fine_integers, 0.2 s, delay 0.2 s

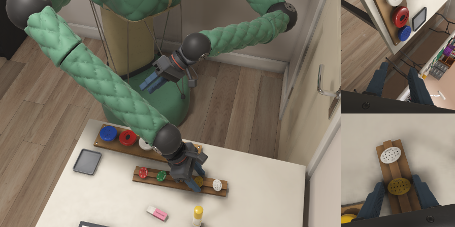R 936 -385 29, 39 32 -86, 64 -77 0, 50. L 621 -358 148, -22 -75 -62, 4 -64 76, 36. Camera 1370 -811 1101, -51 37 -78, 58 81 1
93639,-38515,2877,-27053,-9696,-7270,5000,62087,-35846,14767,22551,-674,-2679,3608

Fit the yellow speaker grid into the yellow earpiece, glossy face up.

93679,-38555,2836,-27055,-9700,-7270,3700,62114,-35872,14733,22547,-672,-2680,3608
